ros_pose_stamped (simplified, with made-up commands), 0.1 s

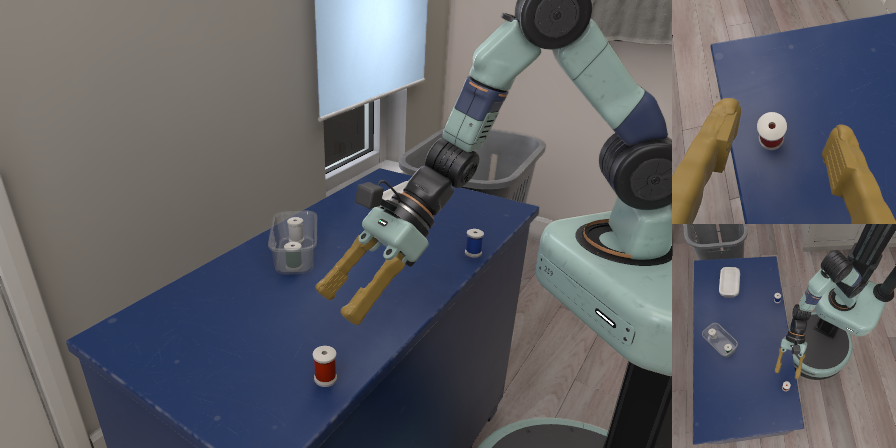R 428 -52 111, 74 22 -64, 18 -98 -13, 60. Camera 579 486 502, -23 -86 -46, -96 27 -3
pose: {position: {x: 0.4282, y: -0.0519, z: 0.1108}, orientation: {x: -0.903, y: -0.054, z: -0.416, w: 0.097}}
gripper: {position: 0.0600}

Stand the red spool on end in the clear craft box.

pose: {position: {x: 0.4396, y: -0.0452, z: 0.0907}, orientation: {x: -0.902, y: -0.062, z: -0.415, w: 0.101}}
